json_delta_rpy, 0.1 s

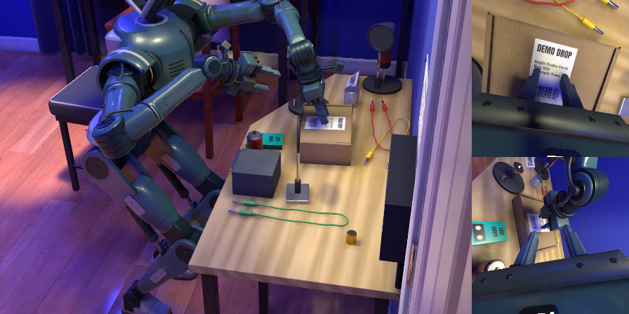R 436 -126 1036, 58 68 -44, 54 8 84, 45. L 567 -22 891, 32 5 -94, 17 -99 0, 36. Base. Camera 924 -1704 1848, -30 79 -54, 94 33 -4

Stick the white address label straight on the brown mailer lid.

{"left": {"position": {"x": -12.3, "y": -2.0, "z": 0.5}}}
